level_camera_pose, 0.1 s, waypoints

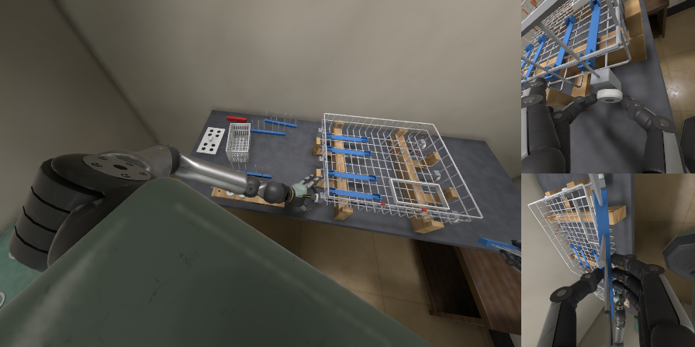R 608 444 61, -14 76 64, -24 60 -76, 9, tips 0 -15 145, 23 12 146, 0 12 146, -23 12 147. L 225 680 306, 79 58 18, -16 49 -85, 34, tips 0 28 145, 23 -90 139, 0 -23 146, -23 -90 139. Base. Camera 733, 0 85 53, 100 0 0
R652611265486576564476560424009t500500500i500500500m500500500r500500500 L556670327579558518484549415034t500500500i500500500m500500500r500500500 B500500500

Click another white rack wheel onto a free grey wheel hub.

R652611265486576563476559423000t500512495i500493497m500494498r500493497 L556670327580558518483549415019t500499500i500501500m500501500r500501500
